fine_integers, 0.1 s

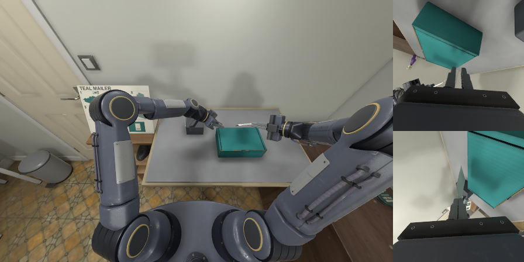R 488 -288 1106, 60 67 -44, -64 6 -77, 0. L 534 -134 1048, 10 -75 -66, 94 30 -19, 12. Base. Head 0 50. Camera 50 -1 1587, 64 0 -77, 0 -100 0
48822,-28801,110552,-16350,12077,-1184,0,53358,-13427,104797,13572,20346,-8357,1248,0,0,0,2,8785

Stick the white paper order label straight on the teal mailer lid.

48236,-28213,109640,-16965,11286,-615,0,53480,-17640,104269,17001,18473,-7137,1248,3,-6,0,11,8780
